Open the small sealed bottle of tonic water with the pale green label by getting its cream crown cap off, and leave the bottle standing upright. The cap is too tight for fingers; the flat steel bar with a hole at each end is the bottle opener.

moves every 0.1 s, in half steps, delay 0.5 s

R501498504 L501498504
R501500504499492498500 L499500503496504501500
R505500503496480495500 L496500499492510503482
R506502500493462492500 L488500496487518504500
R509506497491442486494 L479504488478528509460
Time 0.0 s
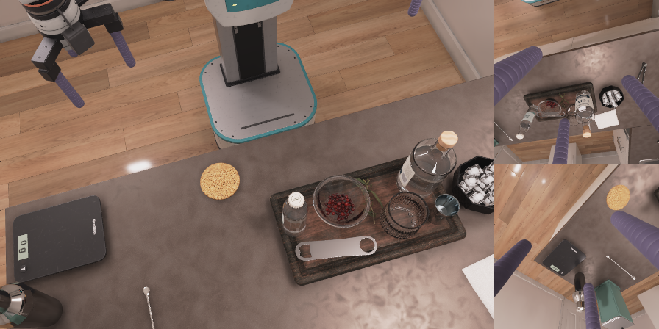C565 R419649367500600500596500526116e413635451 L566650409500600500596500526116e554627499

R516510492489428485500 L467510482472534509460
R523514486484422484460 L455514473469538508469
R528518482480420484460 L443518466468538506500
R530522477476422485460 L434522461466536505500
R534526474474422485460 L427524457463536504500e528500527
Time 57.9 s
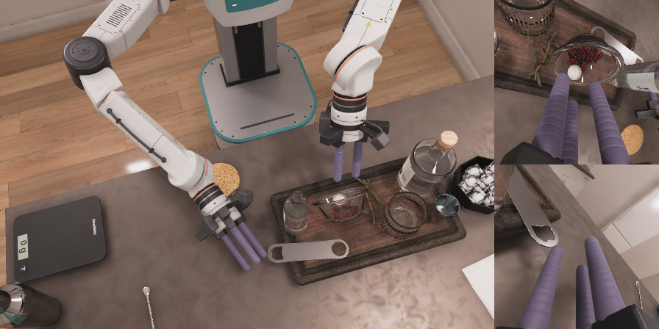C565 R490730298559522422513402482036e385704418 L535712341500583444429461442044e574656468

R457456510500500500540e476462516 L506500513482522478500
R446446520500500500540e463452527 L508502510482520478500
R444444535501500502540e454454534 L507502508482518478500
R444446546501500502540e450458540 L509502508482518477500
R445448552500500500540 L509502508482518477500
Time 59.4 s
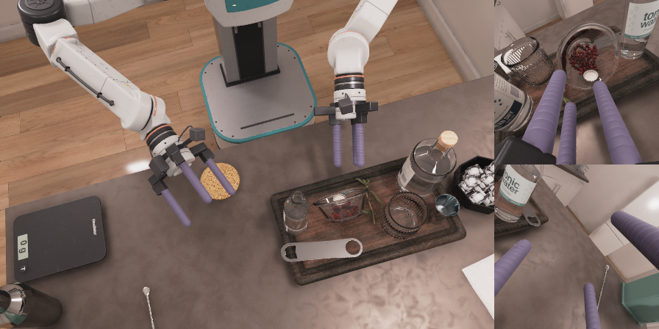C565 R461699326558522422513402483116e356686445 L541715347502541409401513504043e590653482

L506506498482508470500e513532483
L505504496482506470500
L505504496482504470500
L503506495482504470500
L502508493484504476500
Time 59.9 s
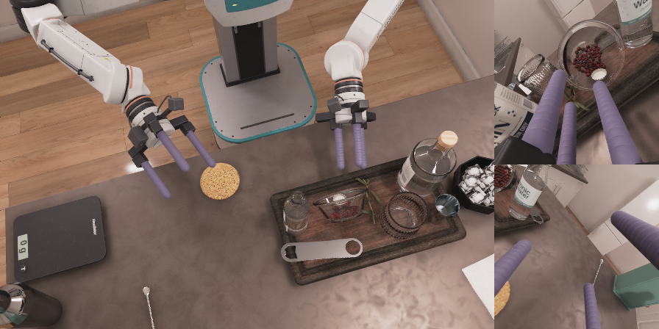C565 R456694334558522422514402482116e349688453 L543717346502524403409541508043e595659480

L504506492488502483500
L503504497492500490500
hold
hold
hold
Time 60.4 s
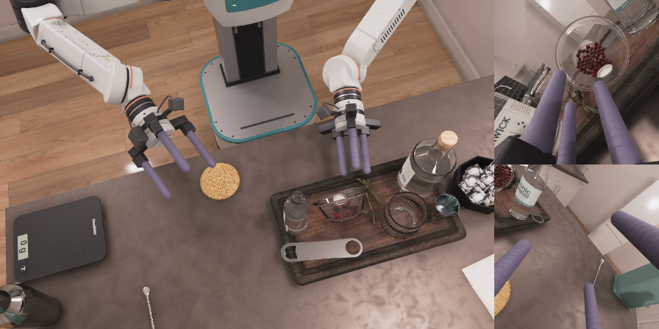C565 R455694333558522422514403482116e349688453 L543719344502508400423564504043e596665475

hold
hold
R499498503 L502498499
hold
R501496502
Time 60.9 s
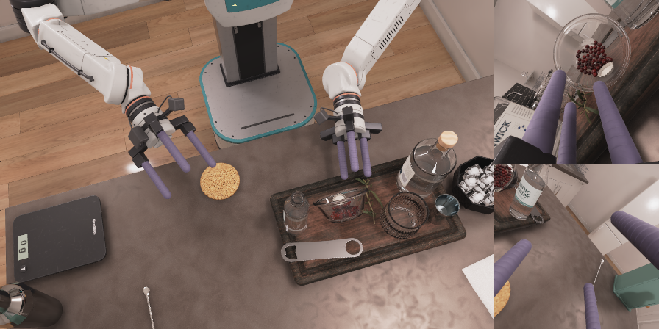C565 R456694334558522422514403482116e349688453 L543719343502506400426567502043e595666474

hold
hold
L502496499501502496500
L500498494502504493497e503508497
L489504491502508493500e531550492
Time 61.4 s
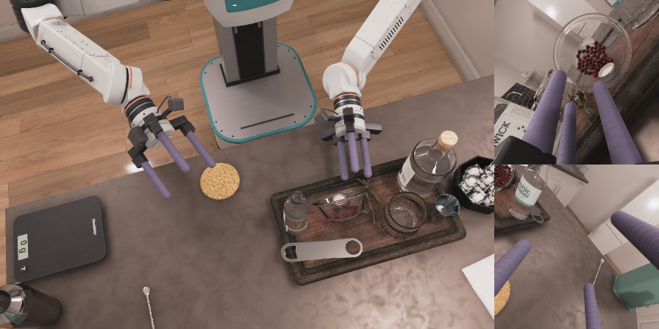C565 R455694333558522422514403482116e349688454 L543719343502506400425567502043e595666474

L489504491502508493500e556592492
L511496490499504492500e563608500
L522492489497502492500e549596503
L514494485e526574496
L504496480e510554491
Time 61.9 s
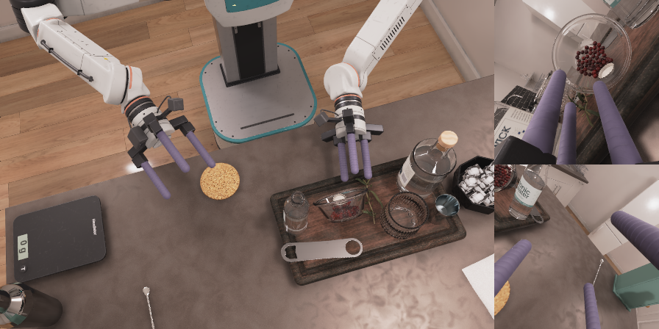C565 R455694333558522422514402482116e349687454 L542720341499507400428570505043e598670473

L499500477e499546485
L501500477e498542486
L501506477e495540485
L502504480e496534489
L503504484e494526489
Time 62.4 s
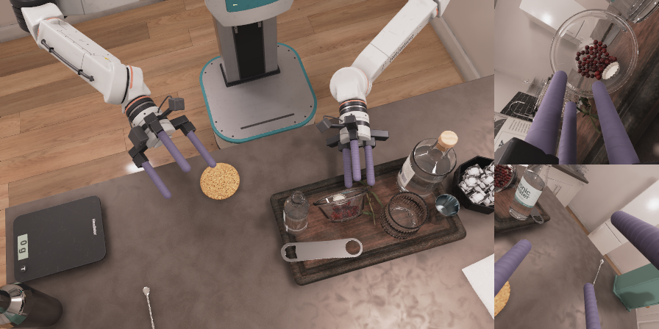C565 R455694334558522422514402482116e349687454 L544719336498507400432573506040e608692473

L500500494e496514493
L500498500e496506495
Le497500497
L501498502500500500493
hold
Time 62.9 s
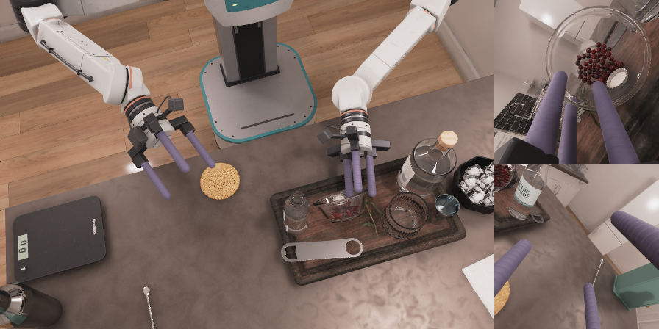C565 R455694333558522422514403482116e349687453 L544720331498507400432573507040e607701470

hold
hold
L501498502500500500493
L503498501e499510498
L505498503500500500494e502518499
